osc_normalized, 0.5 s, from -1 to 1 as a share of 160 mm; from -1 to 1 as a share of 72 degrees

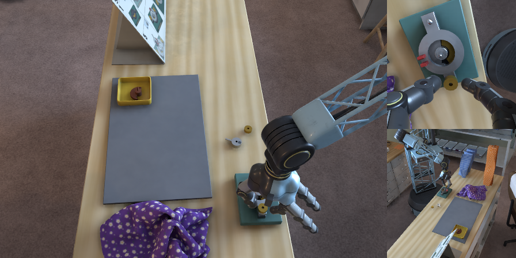R 663 35 71, 0 0 -100, -96 -28 0, 32, tips 0 -29 176, 30 125 157, 0 26 178, -30 125 157. Camera 583 498 952, 33 -51 -80, -83 -56 2

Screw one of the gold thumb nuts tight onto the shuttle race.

[0.000, 0.000, 0.004, 0.000, 0.000, 0.004, 0.71, 0.000, 0.029, 0.000, 0.000, 0.000, 0.000, 0.000, -0.029, 0.000, 0.000, 0.000, 0.000]
